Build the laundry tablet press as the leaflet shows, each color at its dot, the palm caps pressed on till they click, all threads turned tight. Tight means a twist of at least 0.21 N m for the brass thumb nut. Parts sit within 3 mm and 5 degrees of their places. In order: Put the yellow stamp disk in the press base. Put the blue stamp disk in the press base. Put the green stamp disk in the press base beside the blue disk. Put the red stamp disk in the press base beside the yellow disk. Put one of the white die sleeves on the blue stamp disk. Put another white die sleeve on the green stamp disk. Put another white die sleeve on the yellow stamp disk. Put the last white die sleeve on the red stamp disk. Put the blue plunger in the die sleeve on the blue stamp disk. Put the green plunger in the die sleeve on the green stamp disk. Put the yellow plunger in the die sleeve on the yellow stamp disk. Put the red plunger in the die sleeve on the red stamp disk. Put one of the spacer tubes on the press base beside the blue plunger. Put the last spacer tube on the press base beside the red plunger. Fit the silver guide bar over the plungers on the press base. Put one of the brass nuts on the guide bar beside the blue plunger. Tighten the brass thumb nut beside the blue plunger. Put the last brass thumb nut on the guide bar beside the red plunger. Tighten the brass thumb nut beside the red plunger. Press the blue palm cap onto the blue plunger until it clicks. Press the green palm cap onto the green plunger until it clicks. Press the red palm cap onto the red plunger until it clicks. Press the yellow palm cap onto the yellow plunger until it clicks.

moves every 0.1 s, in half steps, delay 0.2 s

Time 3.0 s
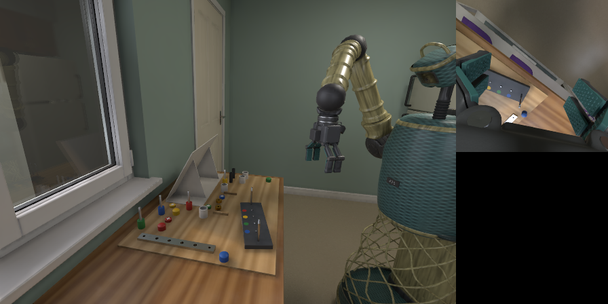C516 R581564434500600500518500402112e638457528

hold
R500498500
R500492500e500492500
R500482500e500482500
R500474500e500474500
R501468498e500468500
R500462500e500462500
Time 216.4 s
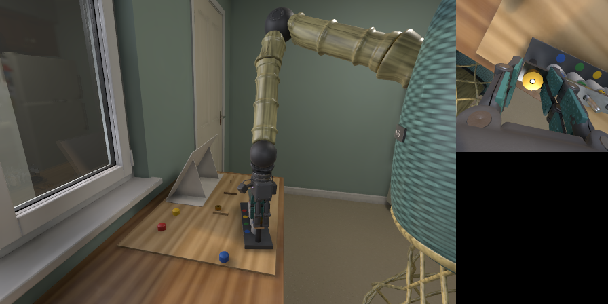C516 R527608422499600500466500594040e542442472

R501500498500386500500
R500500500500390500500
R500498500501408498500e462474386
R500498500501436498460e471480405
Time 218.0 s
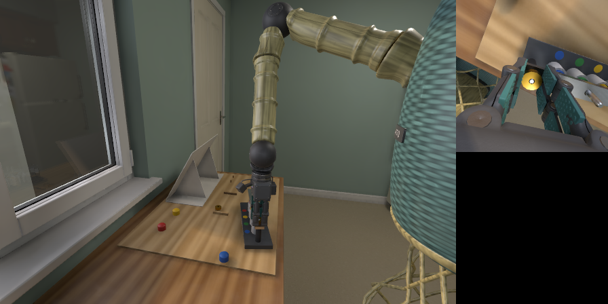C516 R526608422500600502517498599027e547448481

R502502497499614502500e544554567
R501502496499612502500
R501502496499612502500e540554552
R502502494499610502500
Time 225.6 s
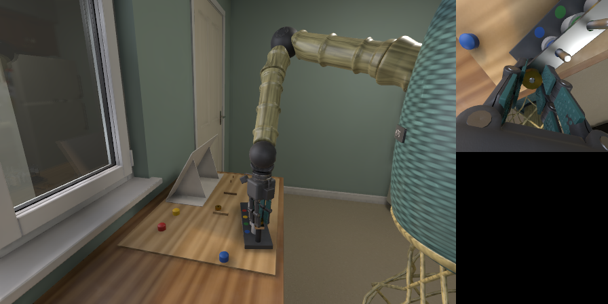C516 R527608422500600501590499543025e556460495

R499500497499552502500e520528524
R499500497499552502500
R499500497499550502500
R499500497499550502500e518526520
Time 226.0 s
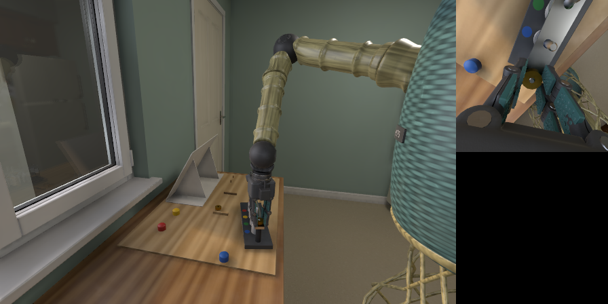C516 R527608422500600501600500501025e559465499

R499500497499552502500
R499500497499552502500
R499500497499550502500e517526517
R499500497499550502500
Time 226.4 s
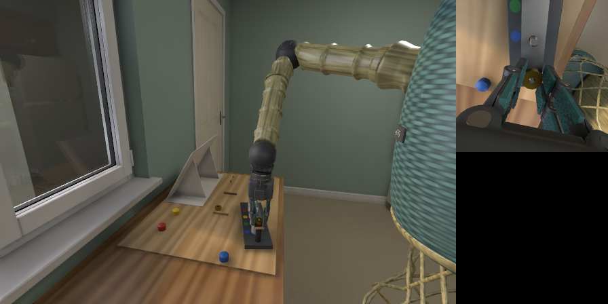C516 R527608422500600501595500468025e563469502

R499500497499552502500
R499500497501552503500e514524512
R499500497501550503500
R499500497499550502500e517524514
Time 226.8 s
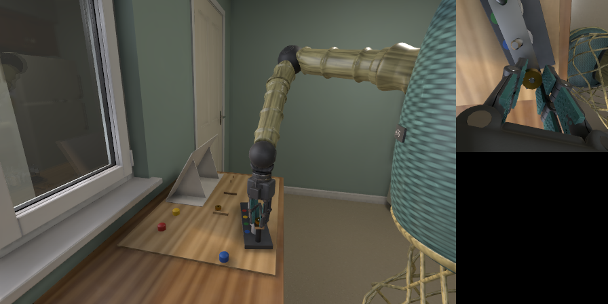C516 R527608422500600501576501435025e566474506

R499500497500550500500
R499500497500552500500e514524512
R499500497499552502500
R501500498500482500500
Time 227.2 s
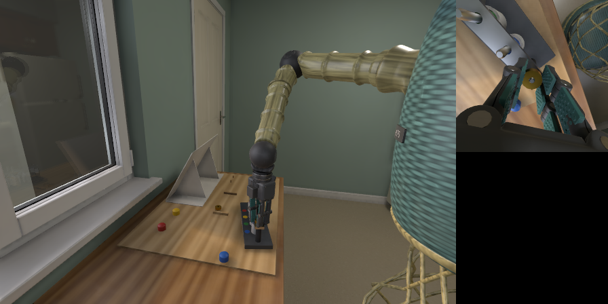C516 R527608422500600501547501412025e569478508

hold
hold
hold
hold
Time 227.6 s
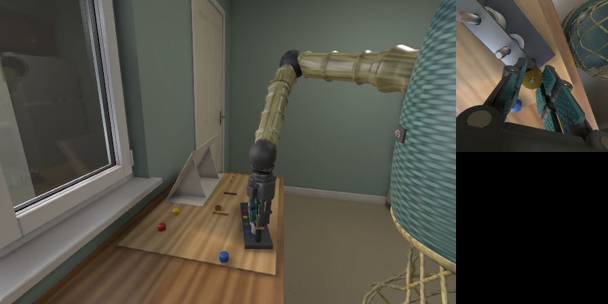C516 R527608422500600501554501416025e568476507

R500500500500516500500
R501500498500528500500e512514511
R501500498500522500500
R501500498500510500500
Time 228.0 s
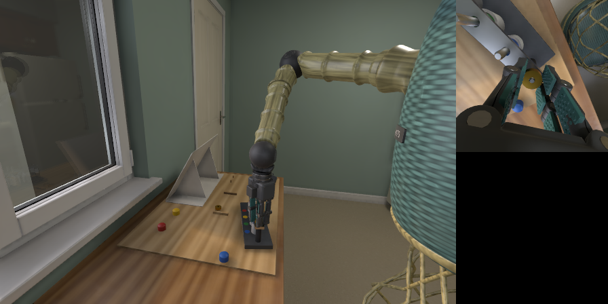C516 R527608422500600501546501411025e569478508

hold
hold
R500500500500502500515
hold
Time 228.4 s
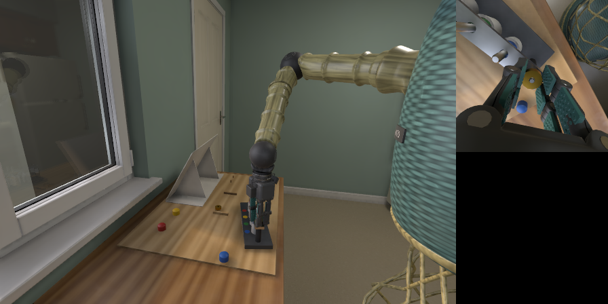C516 R527608422500600501543501410025e569478508

hold
R499498497500502500500
R499492497
R500480500
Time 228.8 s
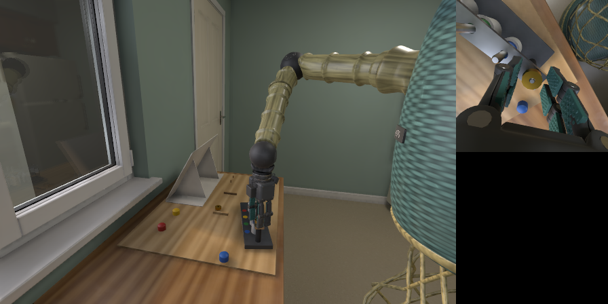C516 R527608422500600501542501409040e569478508

R500462500
R500442500e520462506
R495442507500496500500e523462506
R488460518500494500500e525470510
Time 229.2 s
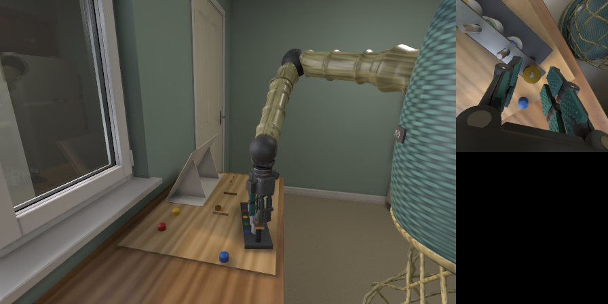C516 R527600422500600501542501409040e572473509

R473480542500488500500e528478512
R459498566501480498500e530488516
R450506582499472497500e528494512
R447510587500468500500e529496515
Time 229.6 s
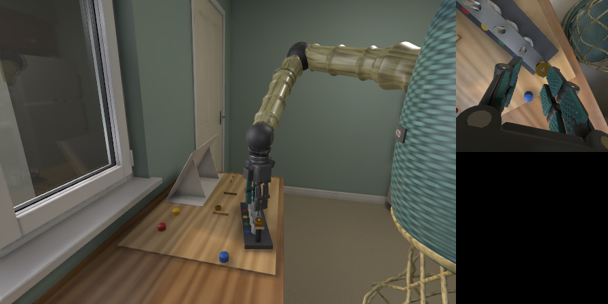C516 R521595431500600501550501413040e577468511

R445510591500468500500e522500510
R445512591500468500500e516504509
R446516589502468501505e512512508
R446516589502468501500e508510506
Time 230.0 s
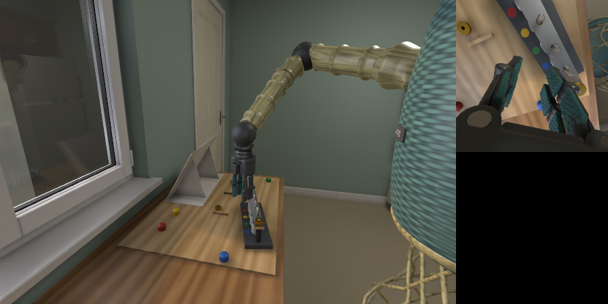C516 R510598450501600500569500428040e582468514

R448522590502466501500e501518503
R450530587502468501500e496526502
R450540582500468500500e490530500
R454552578501468498500e482540498
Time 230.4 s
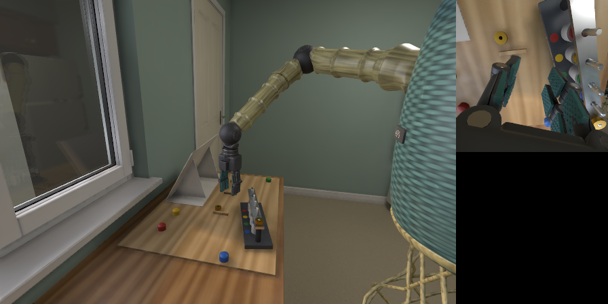C516 R499602470501600501584500446045e583472515

R460564565503472499500e473550493
R472574544502480501500e476550493
R483568525501490503500e478544492
R493548510e483530493
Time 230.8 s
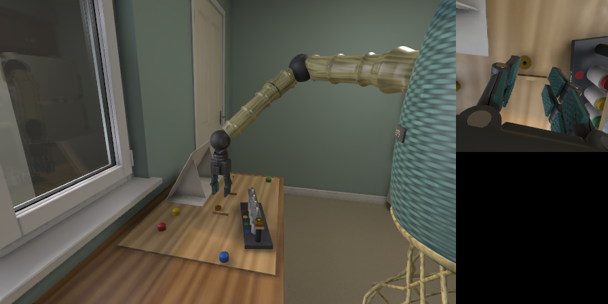C516 R490616484502600501593499464045e578482514

R497526501e491516496
R501510498502498501500
hold
hold
